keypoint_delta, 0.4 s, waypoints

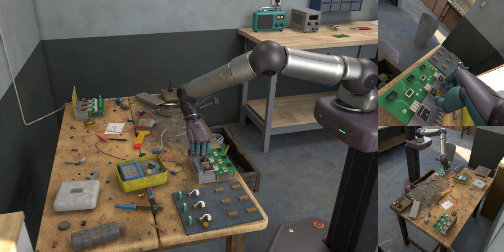R 44 655 1032, 0 100 0, 36 0 -93, 7, tips 16 31 123, 16 62 125, 7 45 70, -10 41 62, -22 41 55. Base. Camera 714, 0 46 89, 100 1 0

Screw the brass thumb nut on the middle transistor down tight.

R500500500503499494498499507t485505500i512495500m500500499r500500499l500500499 B501500500
